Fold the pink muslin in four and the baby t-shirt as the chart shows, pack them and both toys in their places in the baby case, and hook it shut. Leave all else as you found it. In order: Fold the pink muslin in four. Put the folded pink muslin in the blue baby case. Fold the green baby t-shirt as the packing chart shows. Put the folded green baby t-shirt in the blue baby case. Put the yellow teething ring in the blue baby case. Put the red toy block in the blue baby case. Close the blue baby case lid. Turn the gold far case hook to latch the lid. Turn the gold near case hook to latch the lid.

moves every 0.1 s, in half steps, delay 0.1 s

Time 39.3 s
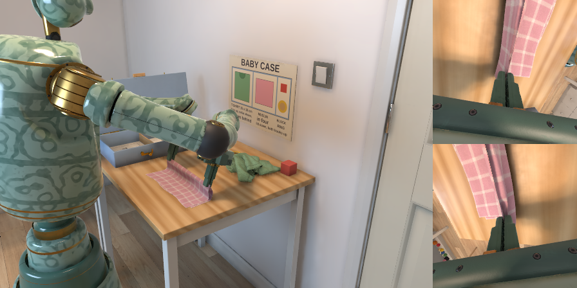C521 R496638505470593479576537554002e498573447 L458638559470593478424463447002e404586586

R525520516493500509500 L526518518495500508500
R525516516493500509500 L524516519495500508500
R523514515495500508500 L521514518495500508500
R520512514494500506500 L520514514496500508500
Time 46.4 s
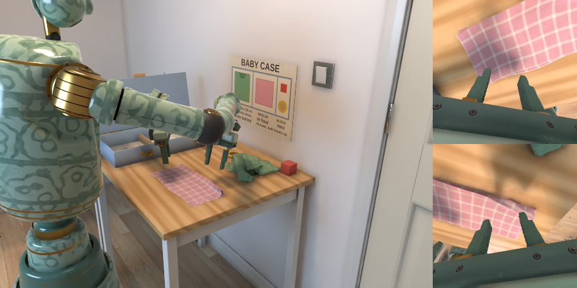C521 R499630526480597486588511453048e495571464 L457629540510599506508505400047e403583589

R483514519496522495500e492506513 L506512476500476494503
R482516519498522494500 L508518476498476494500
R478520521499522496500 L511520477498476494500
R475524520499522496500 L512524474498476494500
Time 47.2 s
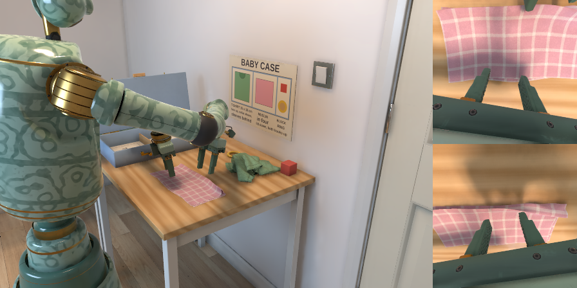C521 R491639534482598487568503427048e490576471 L461638530515598510543503410050e407589579

R478522516499516496503e489506517 L510524480499482496500
R482520515499514496500 L508520482499484496500
R485516512499512498500 L508518487499486496500
R488512507499508498500 L505512490499490496500
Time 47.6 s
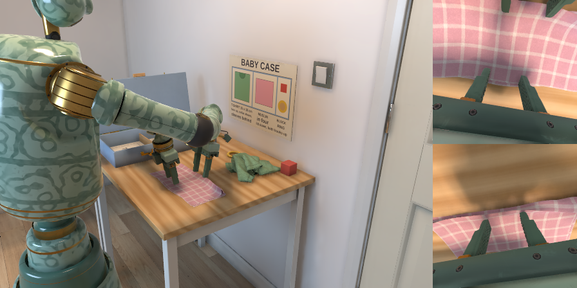C521 R487644538483598488560500420051e488578474 L463643526516598512554501416050e407592574

R493506505 L504508492499494498500
R497502503500502500500
R498500501
hold
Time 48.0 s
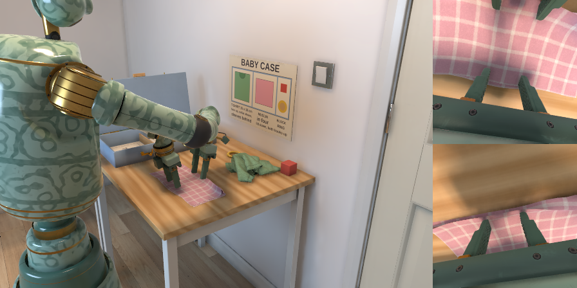C521 R486645539483598488558500418051e487579475 L464645525517598512558500418050e408593573

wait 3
R499502498 L500502500
R499504498 L500504500
R497508497 L499508498
R496508495 L501508497
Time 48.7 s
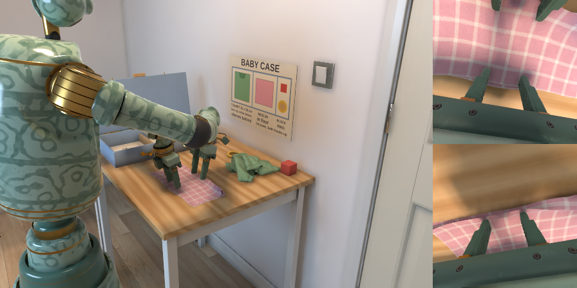C521 R485646538483598488557500418051e487579475 L464645525517598512557500418050e407593573

R496508495 L501508497
R499506496500500500497
L499502498
hold
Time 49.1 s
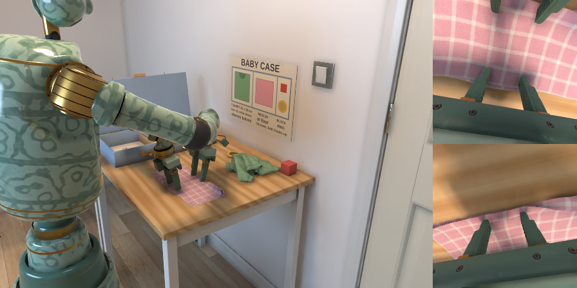C521 R485648538483598488557500418048e486580474 L464647525517598512557500418050e407593572

hold
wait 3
R498500501500500500503 L498500501
R498502501 L498502501
R498502501500500500497
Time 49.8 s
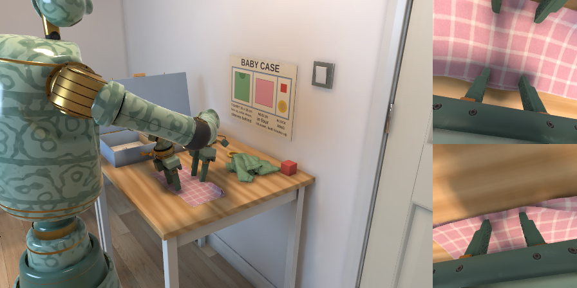C521 R485648538483598488557500418051e486580474 L464647525517598512557500418050e407594572

R499500498 L500500500
hold
hold
hold
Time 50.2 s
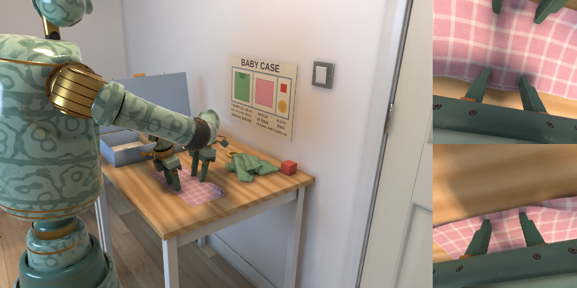C521 R485648537483598488557500418048e486580474 L464647525517598512557500418050e407594572

hold
R500500500500500500503
L499502498
hold
R498500501500500500497
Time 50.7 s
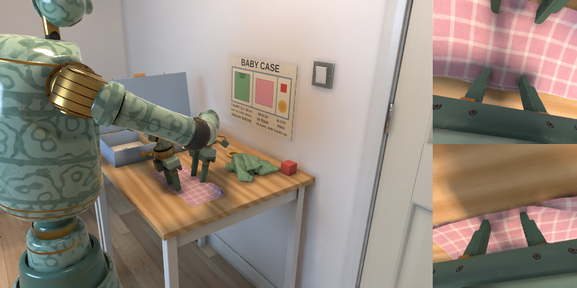C521 R485648538483598488557500418051e486580474 L464647524517598512557500418050e407594572

hold
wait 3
R499500498
R499502498500500500503
hold
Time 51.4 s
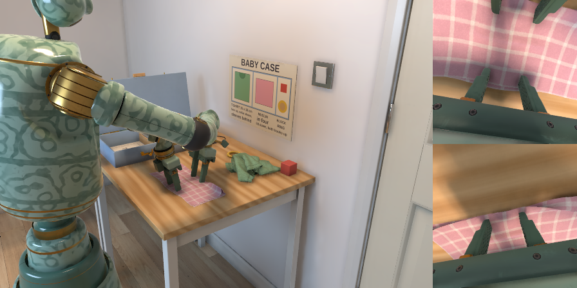C521 R485648538483598488557500418051e486580474 L464647524517598512557500418050e407594572

hold
R500502500500500500497
hold
hold
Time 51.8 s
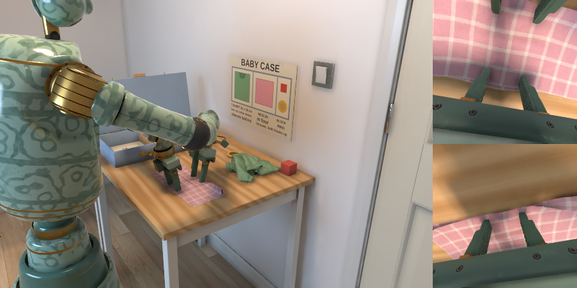C521 R485648538483598488557500418048e486580474 L464647524517598512557500418050e407594572

hold
hold
R500502500500500500497 L500502500500500500495
hold
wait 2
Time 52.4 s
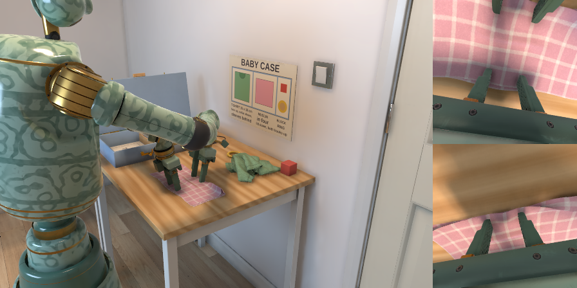C521 R485648538483598488557500418045e486580474 L465647524517598512557500418045e407594572

R499502498500500500495 L498502501500500500495
hold
hold
hold
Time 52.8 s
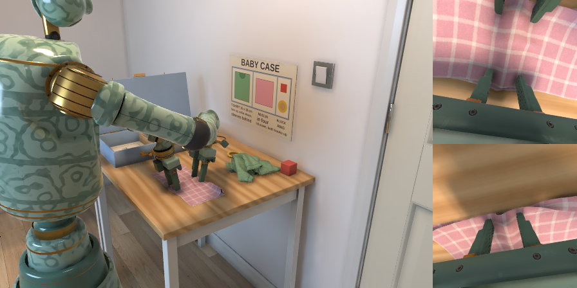C521 R485648538483598488557500418040e486580474 L464647524517598512557500418040e407594572

R500502500500500500495 L500502500500500500495
hold
hold
hold
R499502498500500500495 L498502501501500502495
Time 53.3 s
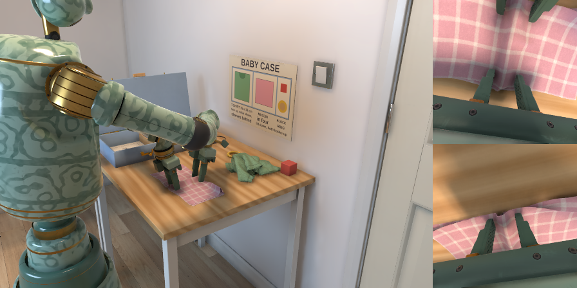C521 R485648538483598488557500418035e486580474 L464647524517598512557500418035e407594572

hold
L500502500500500500500
hold
R500502500500500500495 L498502501500500500495
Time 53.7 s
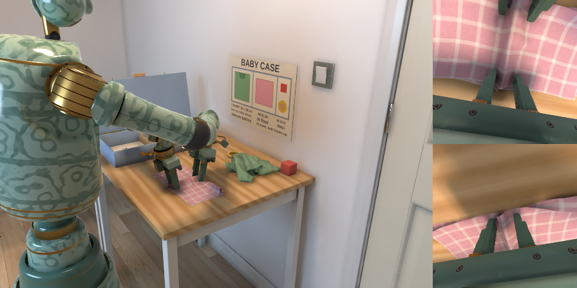C521 R485648538483598488557500418030e486580474 L464647524517598512557500418030e407594572

hold
hold
hold
R499502498500500500495 L500502500500500500495
hold
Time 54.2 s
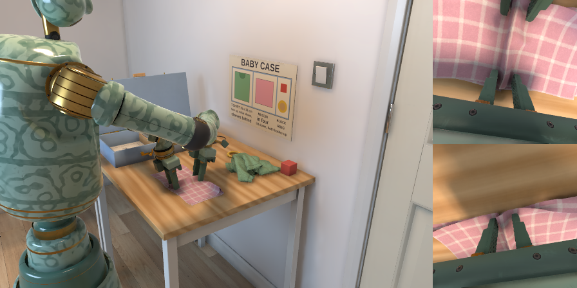C521 R485648538483598488557500418020e486580474 L464647524517598512557500418020e407594572

hold
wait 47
R498502501500500500494 L500502500500500500495
hold
hold
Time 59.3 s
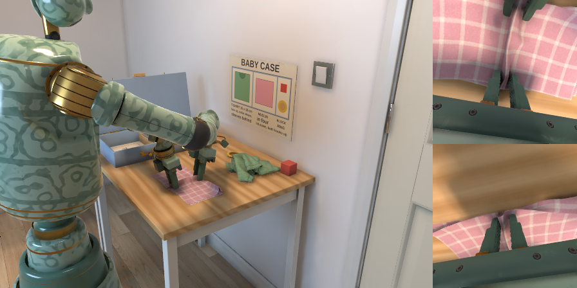C521 R485648538483598488558500418015e486580474 L465647524517598512557500418015e407594572

hold
R499502498500500500495 L500502500500500500495
hold
L500502500500500500497
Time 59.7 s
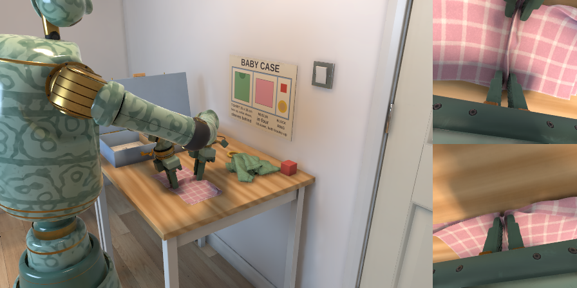C521 R485648538484598488558500418010e486580474 L465647525517598512557500418011e407594572

hold
R500502500500500500497 L498502501500500500497
hold
L500502500500500500505
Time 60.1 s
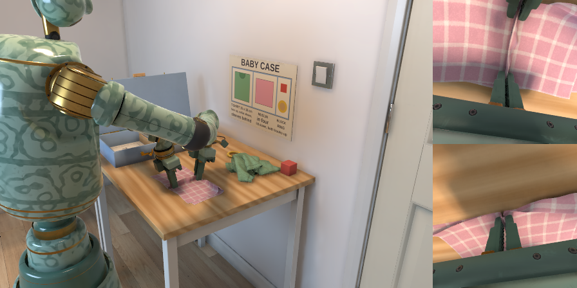C521 R485648538483598488558500418006e486580474 L464647525517598512557500418003e407594572

hold
L500502500500500500495
hold
hold
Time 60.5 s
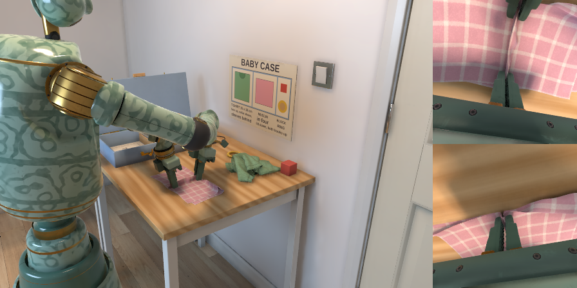C521 R485648538483598488558500418006e486580474 L465647525517598512557500418003e407594572

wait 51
R501496497 L500496500
R501490497500502500500 L502488499
R504480499 L503478501500502500500
R504472501500504500500 L503472503500504500500
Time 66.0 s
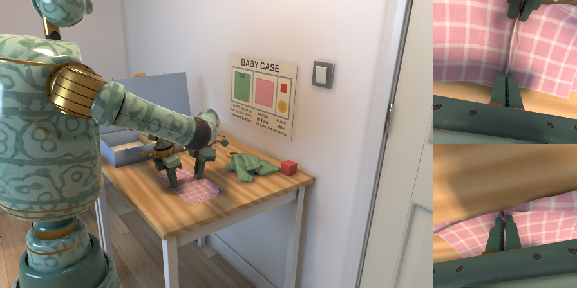C521 R485646537483598488557500418005e487579474 L465645525517598512557500418002e408593573

R505468502500504500495 L504468505500504500500
R505466502500504500500 L504466505
R505466502500504500500 L504466505500504500500
R504470501500504500500 L504470505
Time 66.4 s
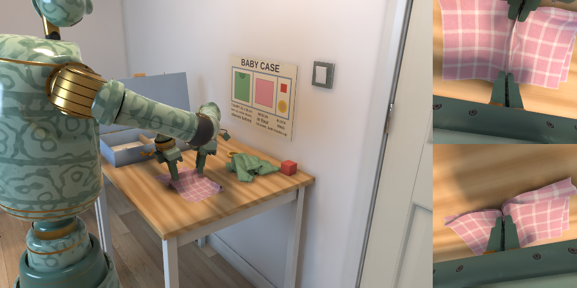C521 R486640538483598489554500416003e489576473 L466638526518598511554500416002e409589575

R504476501 L503476503
R502484499 L501484502501502502500
R500492500
hold
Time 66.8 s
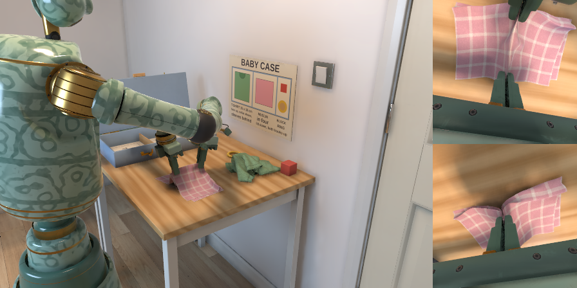C521 R487636538483598489553500416003e490574473 L466635526517598511553500415002e410587575

R500498500500502500500
L500498500
hold
hold
hold
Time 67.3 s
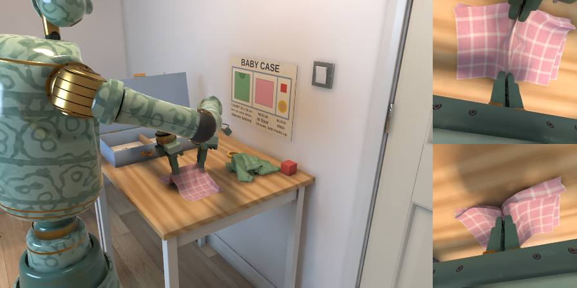C521 R487636538483598489553500415003e490574473 L466635526517598511553500415002e411587575

R500496500 L500496500
R502492499500502500500 L501492502502502499500
R504484499501504502500 L503484503502504499500
R506476500501504502500 L505476502502506499500
R510468498503506501500 L508468504501506502500
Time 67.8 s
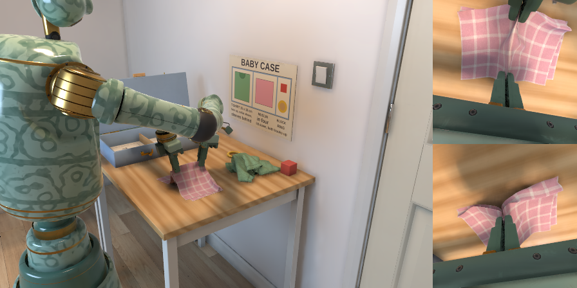C521 R488634538482598490551500414003e491573473 L467633527518598511551501414002e411586576

R513464500503508501500 L508464505503508501500
R515460499503510501500 L508462505503510501500
R515458499503510501500 L511458507503510501500e514478503
R515456499503512501500 L513456508503510503500e516476503
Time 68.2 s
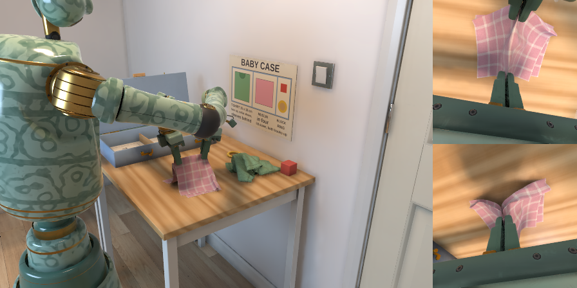C521 R491625538480598493545503411003e493569471 L469624528518598511545502411003e414580577

R516456498503512501500 L513456508503512503500
R516456498503512501500 L513456508504512501500
R518458498503512501500 L513456508504512501500
R518460498503512501500 L515460507505512502500
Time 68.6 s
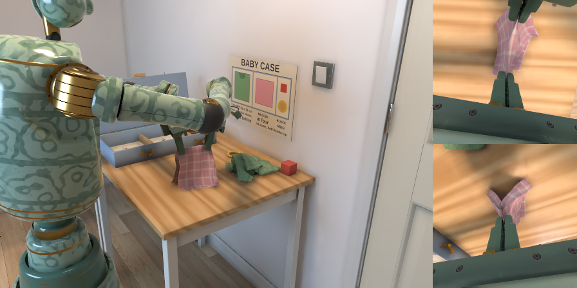C521 R495616538479598497537505407003e496565469 L472615530518598513537505407003e418574578

R519464500503512503500 L516464509503512503500
R519468500505512502500 L518468508503512501500
R523470498504512501500 L520468508504512501500
R526468497506514500500 L524468508507514502500
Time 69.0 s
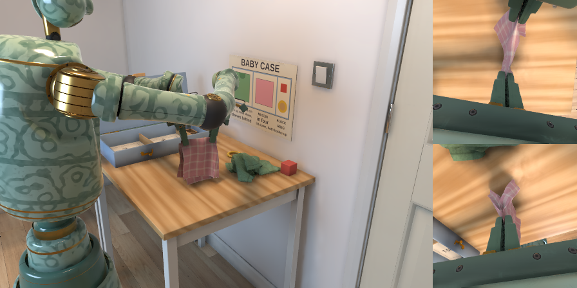C521 R499609538478597502529508405003e497562467 L476608532517598514529508405003e420569578

R531468497507518502500 L529468511509516501500e512484487
R533468497507518502500 L532468512509518501500
R537468497509518501500 L534468511509520501500
R537468497509520501500 L536468510509520501500
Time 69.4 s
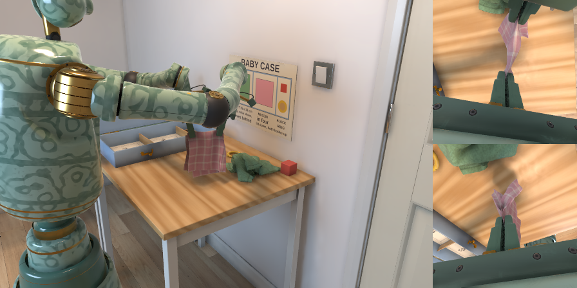C521 R506603537478597510517514402003e499559464 L483601534518597517516514402003e423565575

R538470495509520501500e503500486 L538468510508520499500
R538470495509520501500 L536468512508518499500
R535472496509518501500 L536472510508518499500
R533474497508516499500 L533474509508518499500
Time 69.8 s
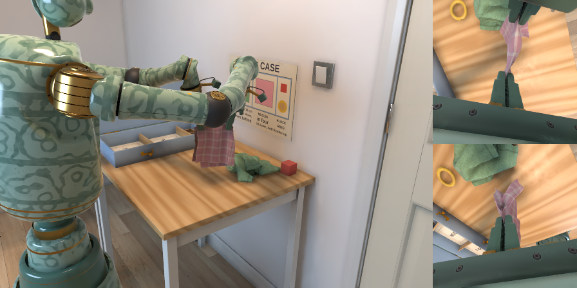C521 R514597537478596519503520402003e500559461 L490595537520596520503520402003e426561571

R531478497508516499500 L531476508508516499500
R526480497506514500500 L527480509508512499500
R520484497506512500500 L522484507506510498500
R513488500504508499500 L514488503504508499500
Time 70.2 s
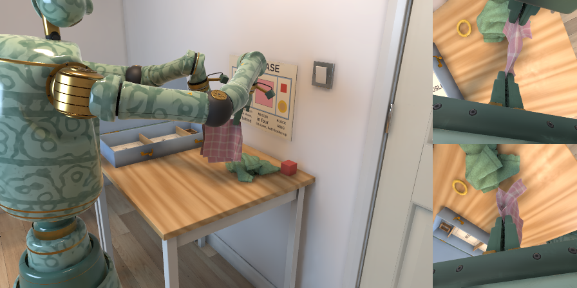C521 R520593536481595526493525403003e500558459 L496591539522595523494525403003e428559567

R508492499502504499500 L509492501504506499500
L504496501
hold
L500498500
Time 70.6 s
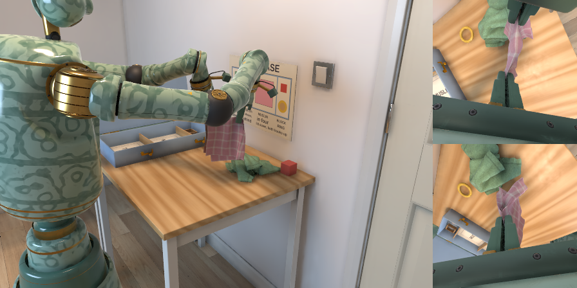C521 R521592536482595527491526404003e501557459 L498590539523594524491526404003e428558566

hold
hold
hold
L497498499
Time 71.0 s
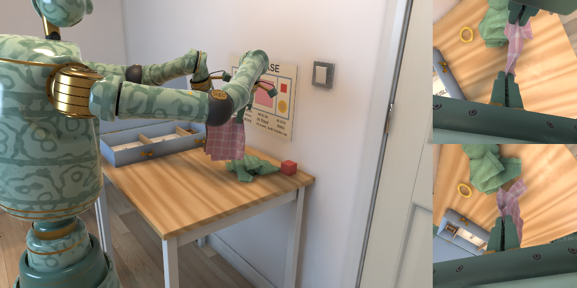C521 R521592536482595527491526404003e501558459 L498590539523594524491526404003e429558566

R498498501
hold
R497498499
hold
hold
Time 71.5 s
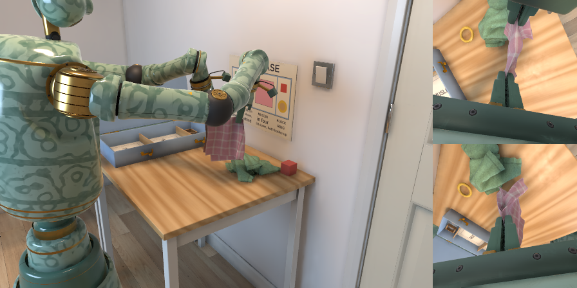C521 R521592536482595527491526404003e501557459 L498590539523594524491526404003e428558566

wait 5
B501500505
B502501515
B504501527
B506502539
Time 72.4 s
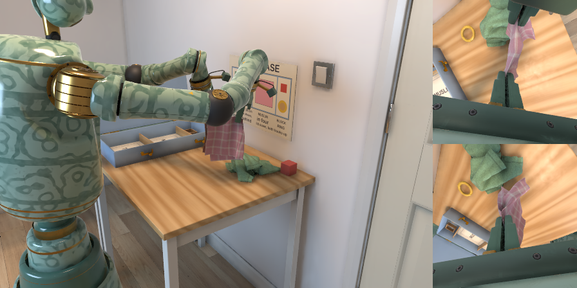C521 R520592540481594527494526404003e502558464 L496590542522594525494527404003e426558569

B507503551
B508503561
B509503568
B511504574
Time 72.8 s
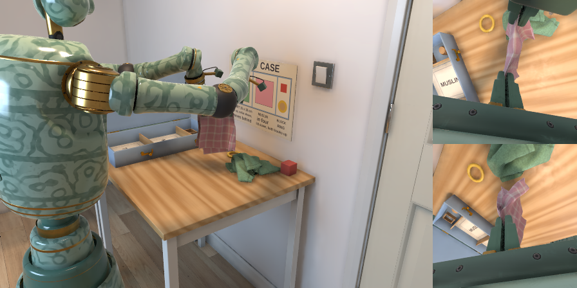C521 R511592564477595523509526404003e505557489 L487590563518594528509526404003e412558579

B511505578
B511505580
B511504580
B511504577
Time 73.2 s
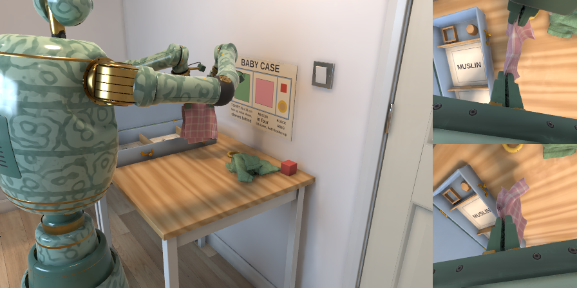C521 R490592597472595517530526408003e501557522 L468590591512594531530526408003e390558589

B510504572
B509504566
B508503558
B507502548
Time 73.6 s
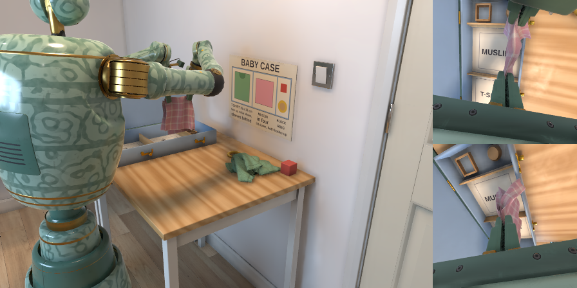C521 R469592619470595512547525415003e495557544 L448590609506594532546526415003e375558593

L501498497500500500500 B505502537
B504501525
R499498498 B502501512
hold
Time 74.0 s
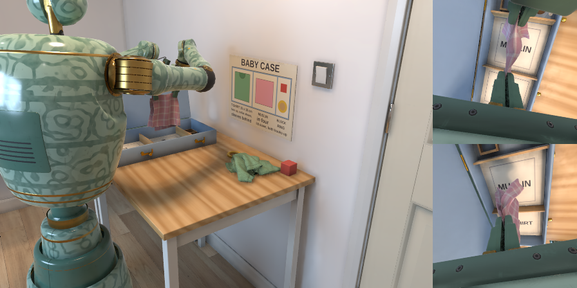C521 R453592632469595508556525421003e488557560 L433590619502594533556526421002e363558594

hold
hold
hold
hold
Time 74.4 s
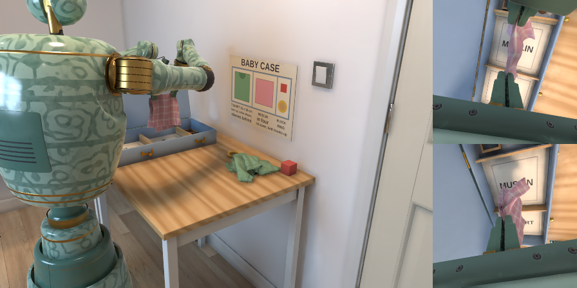C521 R453592632468595508556526421003e488558560 L433590618502594533556526421002e363558594

hold
hold
hold
hold
